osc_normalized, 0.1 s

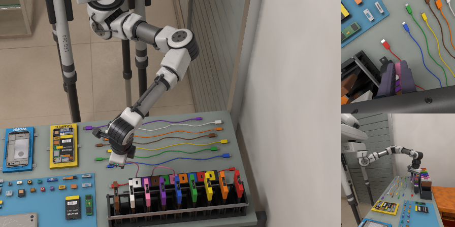R 720 -87 155, -21 1 -98, -84 51 18, 11. Base. Camera 1721 -283 1624, -60 22 -77, 31 95 3

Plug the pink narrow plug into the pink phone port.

[0.103, 0.040, 0.073, 0.142, -0.078, 0.052, 1.00, 0.000, 0.000, 0.000]
